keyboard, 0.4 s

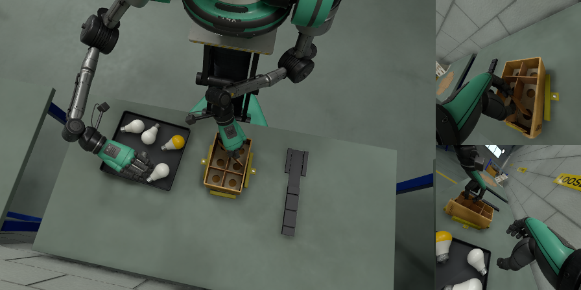R -251 912 213, 33 93 -17, 83 -37 -42, 64, tips 15 7 125, 21 86 126, 4 87 125, -12 87 122, -28 89 109. L 30 986 287, 2 100 0, -43 1 90, 21, tips 15 -28 124, 22 -63 125, 6 -66 126, -10 -40 66, -22 -39 60. Base. Camera 1941, -1 96 29, 100 1 0

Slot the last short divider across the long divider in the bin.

L> a1 f7 w2 q2 x4 index 1 -2 1
